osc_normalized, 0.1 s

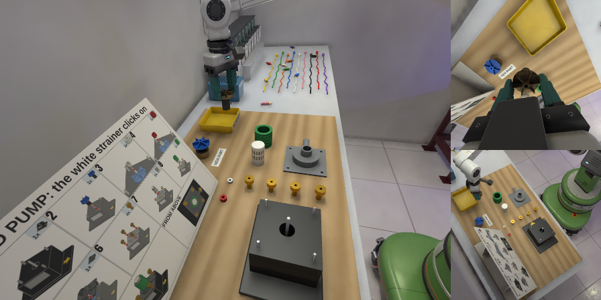R 863 -191 194, 0 0 -100, -54 -84 0, 55. Base. Camera 691 446 494, 23 -74 -63, -97 -21 -10

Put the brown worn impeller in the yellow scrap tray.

[0.060, -0.116, -0.059, -0.002, -0.002, -0.041, 0.00, 0.000, 0.000, 0.000]
